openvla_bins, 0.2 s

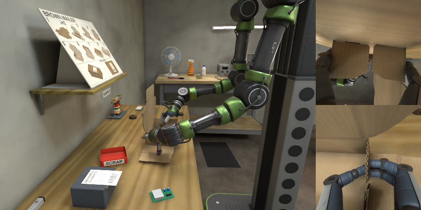R 14 120 1241, -65 73 21, 2 -26 97, 0, tips 0 -8 129, 12 9 130, -12 7 129. L 14 170 1031, 11 23 97, -99 -2 12, 126, tips 0 89 136, 12 -81 142, -12 -87 137. Base. Camera 498, -1 -96 -28

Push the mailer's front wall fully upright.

128 126 128 128 128 128 0 128 123 131 128 133 130 128 131 130 128 128 128 128 128 128 255 128 126 129 128 130 129 128 128 128 128 128 128
